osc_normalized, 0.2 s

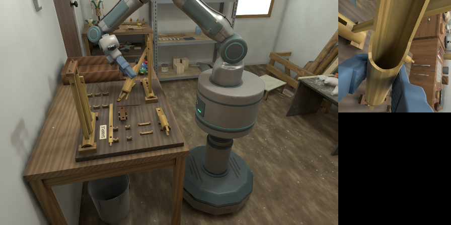R 509 39 929, -55 60 -58, 1 70 72, 36. Base. Camera 515 975 1356, -15 -81 -56, -98 18 2

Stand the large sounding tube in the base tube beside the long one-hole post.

[-0.033, -0.141, 0.044, -0.094, 0.205, -0.294, 0.38, 0.000, 0.000, 0.000]
